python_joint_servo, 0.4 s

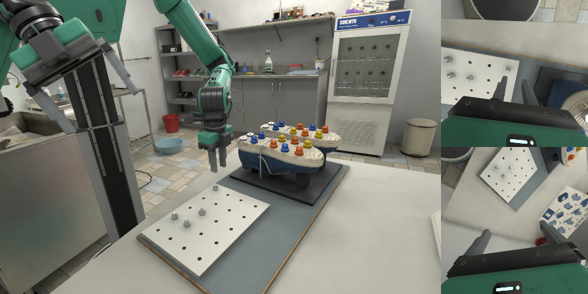R joints 24 5 -36 116 24 -102 60, 517 13 365, 31 36 -88, 15 90 42, 110. L joints -8 39 -27 111 30 -85 56, 355 299 103, -1 0 -100, -37 93 0, 32. Torso joints 902. Base. Camera 952 9 439, -82 42 -38, 48 88 -7
right.servo_j([0.417, 0.090, -0.621, 2.023, 0.425, -1.785, 1.053])
right.gripper.move(0.110)
left.servo_j([-0.134, 0.682, -0.474, 1.943, 0.520, -1.478, 0.973])
left.gripper.move(0.032)
torso.move(0.902)
base.move(0.000, 0.000, 0.000)

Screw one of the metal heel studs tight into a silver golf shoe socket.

left.servo_j([-0.109, 0.608, -0.526, 1.837, 0.456, -1.419, 0.964])
